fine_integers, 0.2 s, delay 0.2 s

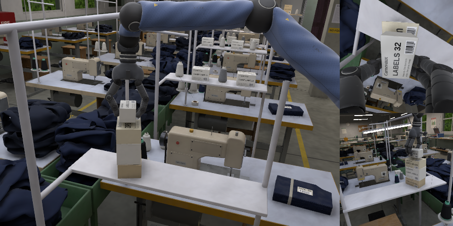R 645 -862 262, 7 16 -98, -93 37 -1, 53, tips 0 -38 176, 15 38 178, -15 38 178. Camera 996 71 670, -46 -80 -38, -88 47 5
64471,-86242,26151,-16766,24750,1327,5342,0,-3826,17621,1517,3775,17812,-1517,3757,17781

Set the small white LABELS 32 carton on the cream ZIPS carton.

64247,-86134,25955,-16818,24754,1428,3894,0,-1845,17119,1517,2135,17479,-1517,2221,17481
